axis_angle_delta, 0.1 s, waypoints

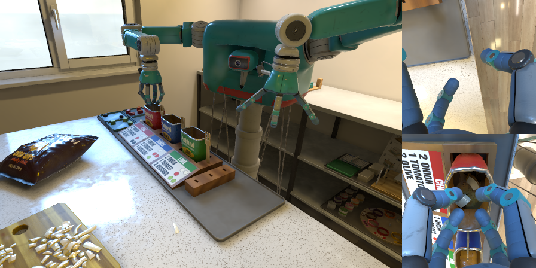R 379 -231 132, 1 0 -100, -55 84 0, 25, tips 0 -19 123, 19 0 123, 0 19 124, -17 0 122. L 391 300 209, 2 -4 -100, -92 -39 0, 40, tips 0 26 123, 95 0 110, 0 -26 123, -96 0 109. Base. Camera 976 567 449, -68 -60 -42, -67 74 2

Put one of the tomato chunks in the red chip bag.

right position: -0.7 -4.4 1.0; gripper: 2.7; thumb: 0.0 -0.1 0.0; index: 0.2 0.0 0.0; middle: 0.0 0.2 0.0; ring: -0.2 0.0 0.1
left position: -0.1 0.0 0.1; rotation: -0.02 -0.25 0.97 0.3; gripper: 4.0; thumb: 0.0 0.0 0.0; index: 0.2 0.0 -0.2; middle: 0.0 0.0 0.0; ring: 0.0 0.0 0.1
base: 0.0 0.0 0.0
